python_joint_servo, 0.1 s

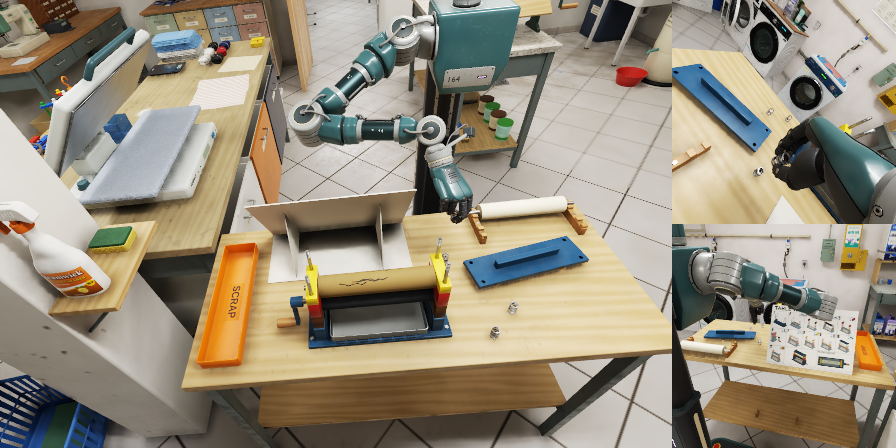R joints 54 52 -76 133 31 -69 57, 433 -55 985, 5 2 -100, 91 42 5, 10, tips 16 35 125, 23 59 125, 6 59 126, -10 43 56, -22 42 51. Torso joints 795. Base. Camera 1090 -277 1630, -70 -10 -71, -4 99 -10
arm.servo_j([0.944, 0.912, -1.333, 2.313, 0.540, -1.209, 1.001])
arm.gripper.move(0.010)
arm.move_thumb(0.016, 0.035, 0.125)
arm.move_index(0.023, 0.059, 0.125)
arm.move_middle(0.006, 0.059, 0.126)
arm.move_ring(-0.010, 0.043, 0.056)
arm.move_little(-0.022, 0.042, 0.051)
torso.move(0.795)
base.move(0.000, 0.000, 0.000)

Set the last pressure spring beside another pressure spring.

arm.servo_j([0.817, 0.884, -1.408, 2.259, 0.386, -1.076, 0.951])
arm.gripper.move(0.000)
arm.move_thumb(0.016, 0.048, 0.120)
arm.move_index(0.022, 0.054, 0.124)
arm.move_middle(0.006, 0.051, 0.123)
arm.move_ring(-0.010, 0.043, 0.055)
arm.move_little(-0.021, 0.042, 0.051)
